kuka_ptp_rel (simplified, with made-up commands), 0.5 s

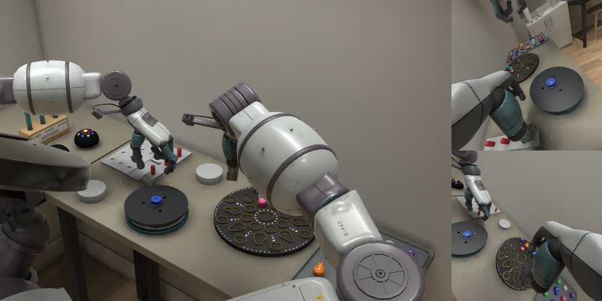R joints 139 30 -83 112 79 -73 47, 679 97 235, 0 -1 -100, 78 62 -1, 13, tips 24 35 133, 26 82 135, 9 54 93. L joints -24 97 60 109 117 -58 -41, 641 416 80, 0 -1 -100, -52 86 -1, 41, tips 22 -14 151, 22 -97 145, 8 -54 93. Torso joints 276. Camera 20 -719 962, 51 67 -54, 80 -60 2

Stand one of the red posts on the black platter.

R: PTP_REL {A1 0.32, A2 -0.02, A3 0.20, A4 -0.04, A5 0.24, A6 -0.20, A7 -0.03}
L: PTP_REL {A1 -2.11, A2 0.60, A3 0.03, A4 -7.72, A5 0.54, A6 1.08, A7 -1.60}
L: GRIP(18.4)
L: SET_thumb({thumb_x 1.6, thumb_y -14.4, thumb_z -10.9})
L: SET_index({index_x 2.4, index_y 11.5, index_z -3.7})
SET_torso({t1 -3.0})
